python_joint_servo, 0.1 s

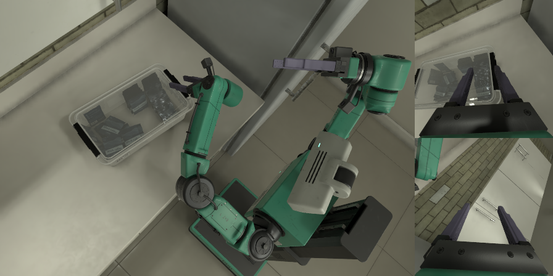R joints 159 41 -74 95 105 -65 102, 330 -22 1487, 76 65 -6, -30 44 85, 67. L joints 113 13 -82 71 -115 85 43, 588 -21 1085, 76 3 -65, -15 -97 -21, 50. Torso joints 646. Camera 262 409 2008, 13 -35 -93, -73 -66 15
right.servo_j([2.779, 0.720, -1.285, 1.658, 1.826, -1.143, 1.777])
right.gripper.move(0.067)
left.servo_j([1.980, 0.232, -1.435, 1.241, -2.009, 1.475, 0.752])
left.gripper.move(0.050)
torso.move(0.646)

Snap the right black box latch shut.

left.servo_j([2.042, 0.306, -1.395, 1.320, -1.956, 1.554, 0.737])
